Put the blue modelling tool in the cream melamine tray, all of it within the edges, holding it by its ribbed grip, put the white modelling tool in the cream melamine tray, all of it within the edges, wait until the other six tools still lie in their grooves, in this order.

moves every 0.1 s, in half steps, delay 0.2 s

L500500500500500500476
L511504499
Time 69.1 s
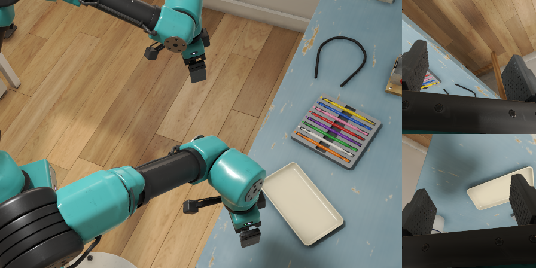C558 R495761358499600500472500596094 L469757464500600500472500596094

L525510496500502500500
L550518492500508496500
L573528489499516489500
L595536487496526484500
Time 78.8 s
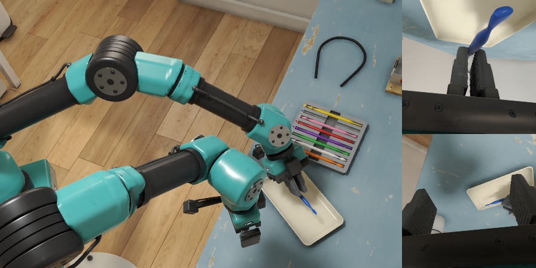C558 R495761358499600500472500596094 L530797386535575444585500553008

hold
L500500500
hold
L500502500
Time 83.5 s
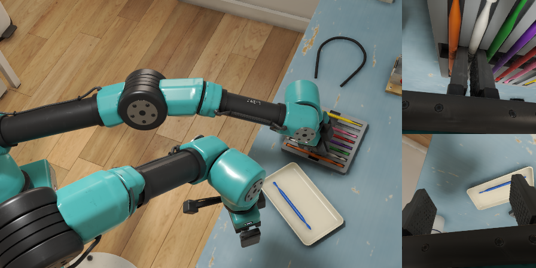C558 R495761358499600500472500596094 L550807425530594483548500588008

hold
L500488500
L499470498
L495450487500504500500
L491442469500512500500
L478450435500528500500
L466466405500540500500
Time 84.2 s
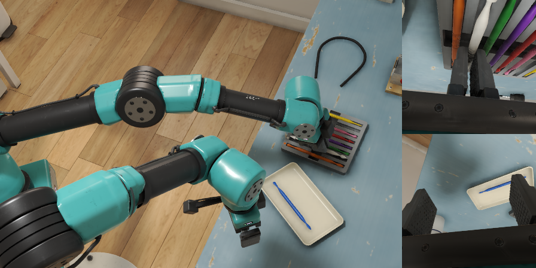C558 R495761358499600500472500596094 L550800423529594483550500586008

L462486391500544500500
L462504391500544500500
L466524405500540500500
L472538424498532501500
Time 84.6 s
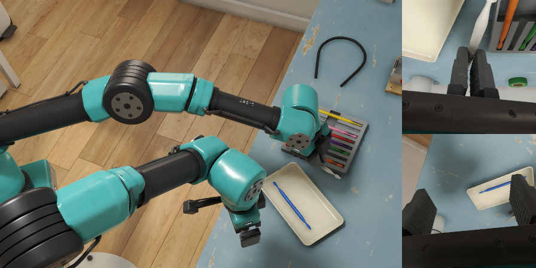C558 R495761358499600500472500596094 L543794403524594475573499568008

L484542456499520503500
L493534481
L498518496
hold
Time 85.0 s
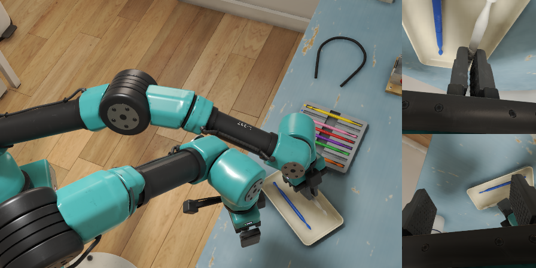C558 R495761358499600500472500596094 L538801389517594471586500552008

hold
L500500500
L500502500
L500512500
L500520500
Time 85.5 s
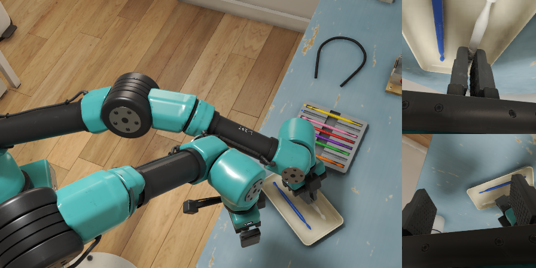C558 R495761358499600500472500596094 L538803389517594471585500552008

L500522500
L500518500
L500512500
L500508500500500500514
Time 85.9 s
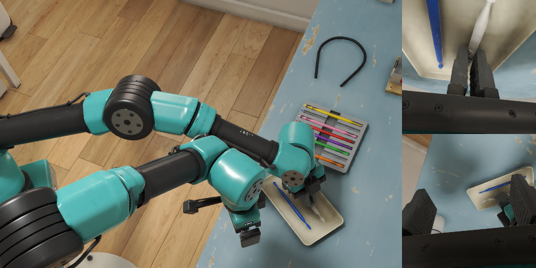C558 R495761358499600500472500596094 L538807389517594471585500552008

hold
hold
L500500500
hold
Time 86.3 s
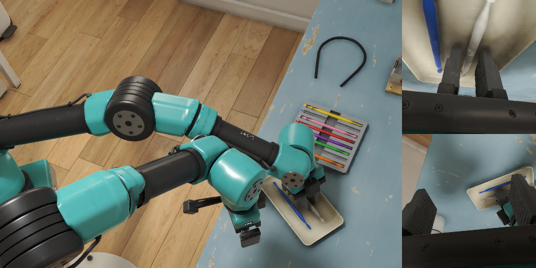C558 R495761358499600500472500596094 L538808389517594471585500552022

hold
L500488500
L500472500500500500535
L500450500
L497434504
L495420512
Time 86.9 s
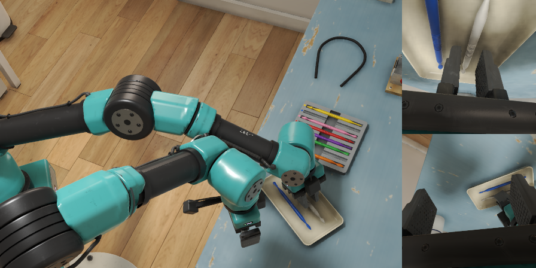C558 R495761358499600500472500596094 L538804389517594471585500552029

L490416519
L487416523
L487426523
L490444519
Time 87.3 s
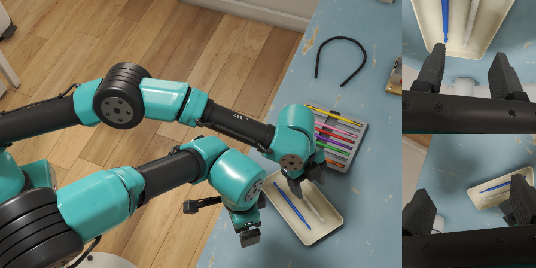C558 R495761358499600500472500596094 L536787392518594471585500552057

L493464513
L496484505
L498494501
hold
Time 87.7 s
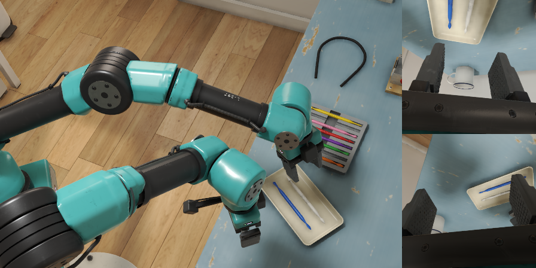C558 R495761358499600500472500596094 L534776395518594471585500552057

hold
hold
hold
hold
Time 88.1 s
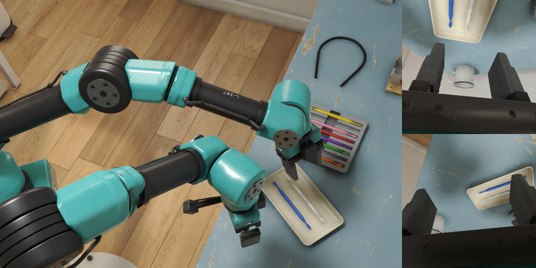C558 R495761358499600500472500596094 L534776395517594471585500552057

hold
hold
hold
hold
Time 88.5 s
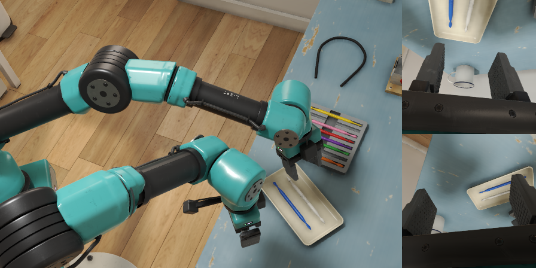C558 R495761358499600500472500596094 L534776395517594471585500552057

hold
hold
hold
hold
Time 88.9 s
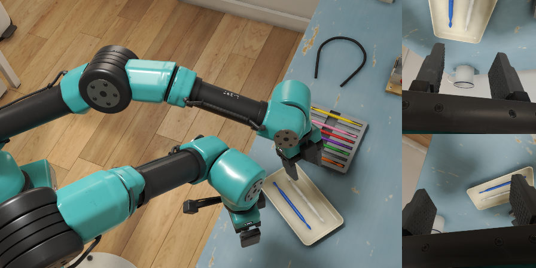C558 R495761358499600500472500596094 L534776395517594471585500552057

hold
hold
hold
hold
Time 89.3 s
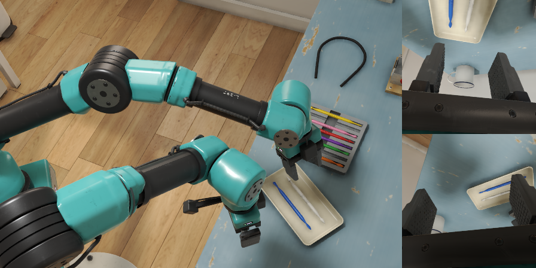C558 R495761358499600500472500596094 L534776395517594471585500552057

done
